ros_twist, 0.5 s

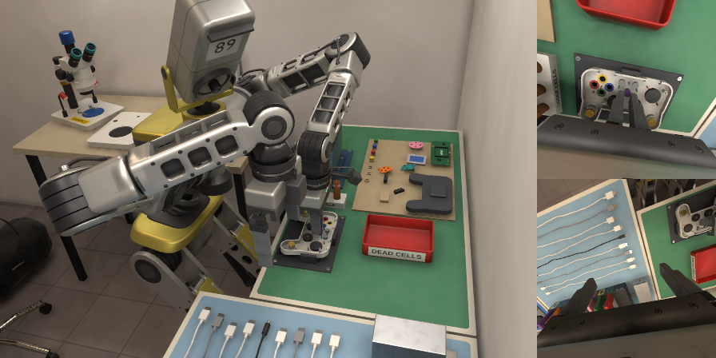R 354 -317 247, 0 0 -100, 0 100 0, 110. L 321 -45 44, 0 0 -100, 7 -100 0, 10. Base. Camera 607 -848 738, -37 75 -54, 92 39 -9

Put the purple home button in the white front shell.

right_twist: {linear: {x: 0.000, y: 0.000, z: 0.000}, angular: {x: 0.00, y: 0.00, z: 0.00}}
right_gripper: {position: 0.110}
left_twist: {linear: {x: 0.001, y: 0.000, z: -0.006}, angular: {x: 0.00, y: 0.00, z: 0.00}}
left_gripper: {position: 0.025}
cmd_vel: {linear: {x: 0.000, y: 0.000}, angular: {z: 0.000}}
